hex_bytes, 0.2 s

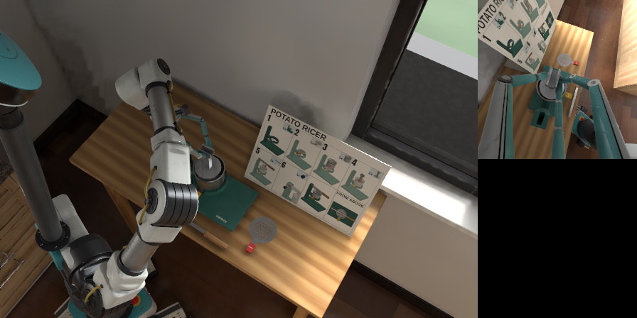R -116 1205 682, 56 79 -24, -62 21 -75, 13, tips 0 -26 198, 5 4 198, -3 6 196. Base. Camera 1500, -1 88 48, 100 1 0

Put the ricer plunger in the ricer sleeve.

75B8468E47FA806809C8C800800800800800800800800800800800800
